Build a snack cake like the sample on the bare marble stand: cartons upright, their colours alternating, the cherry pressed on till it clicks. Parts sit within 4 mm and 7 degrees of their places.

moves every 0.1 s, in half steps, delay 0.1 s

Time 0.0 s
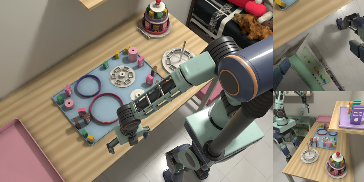C561 R498773338500600500590501544138e567653364

hold
R494504506500498500500
R484512519500492500460
R473524535500486500460
R459536550500482500460
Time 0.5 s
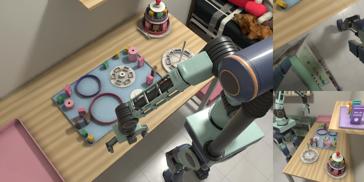C561 R495775342500600500587500549126e564655365

R450542561500478500460
R446546568500474500460
R444546569500474500460
R445546567500474500460
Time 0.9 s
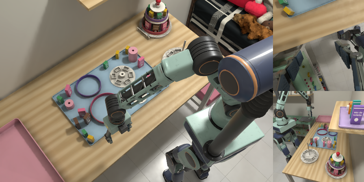C561 R484785357501600500577500564069e552662371

R445548567501474503460
R445546567501474503463
R446544568502474501500
R445546570500474500500
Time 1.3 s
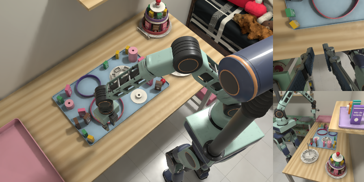C561 R472795372501600500562500578017e541672379

R444548569499474502500
R446546566501474503500
R453546556502478501500
R461550547502482501500
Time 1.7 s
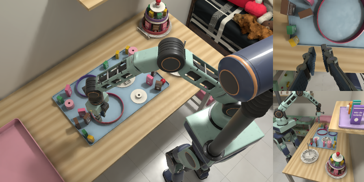C561 R460806386501600500546500589017e531685388

R475546532501488503500
R486538515501494503500
R495524504
hold
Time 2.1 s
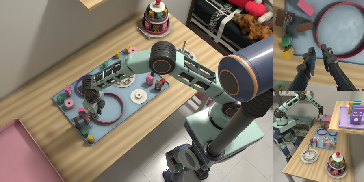C561 R457814391500600500541500591017e527692391

hold
R500498500500500500500
R500500500
hold
R501504498
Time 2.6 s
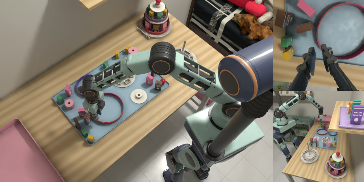C561 R457814391500600500541500591017e527692391

R501512498
R498524499
R498536499
R500548500499500502500
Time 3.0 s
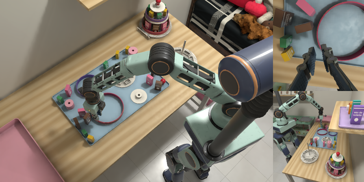C561 R457818390500600500541500591017e526695391

R500560500
R499556502
R500546500
R500530500
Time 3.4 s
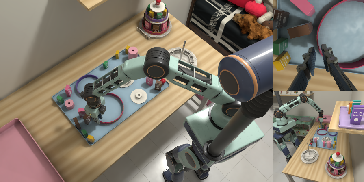C561 R457830391500600500541500591017e523703391

R500518500
R500508500
hold
R500500500500498500483
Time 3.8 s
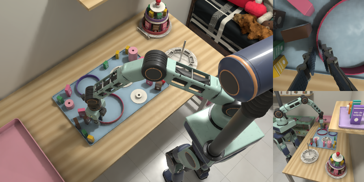C561 R456833391500600500541500591017e522704391

hold
R500500500500500500500
hold
hold
